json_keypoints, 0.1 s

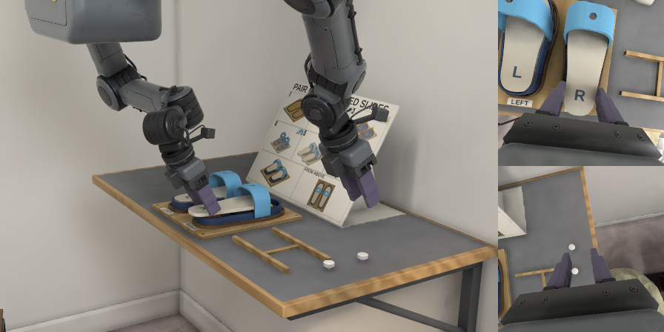R 373 -374 953, 47 0 -88, 0 -100 0, 38. L 234 -16 856, 47 -1 -88, -2 -100 0, 57. Base. Camera -494 -1353 1361, 51 82 -26, 85 -53 1
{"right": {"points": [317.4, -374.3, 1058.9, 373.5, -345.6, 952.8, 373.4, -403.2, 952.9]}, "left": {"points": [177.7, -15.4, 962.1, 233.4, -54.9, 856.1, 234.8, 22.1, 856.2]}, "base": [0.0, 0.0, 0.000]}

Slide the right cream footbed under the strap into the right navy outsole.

{"right": {"points": [317.6, -374.1, 1059.0, 373.7, -345.5, 952.8, 373.7, -403.1, 952.9]}, "left": {"points": [195.6, -15.3, 962.0, 251.6, -49.3, 856.1, 252.8, 16.7, 856.1]}, "base": [0.0, 0.1, 0.000]}
